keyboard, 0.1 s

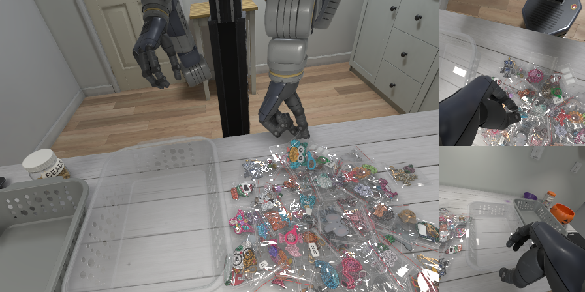R -148 253 555, 25 93 -25, -47 -11 -88, 40, tips 15 18 125, 24 73 126, 6 74 125, -10 40 66, -21 39 60. L 131 341 413, 51 80 -30, 70 -59 -39, 0, tips 14 -36 126, 17 -51 126, 6 -44 67, -10 -42 59, -22 -41 54. Camera 502, -7 65 75, 99 11 0

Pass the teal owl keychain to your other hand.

R> d12 f2 w3 k2 e3 l2 x3 L> a4 r4 w4 q3 j1 thumb 0 2 1 little 0 1 1
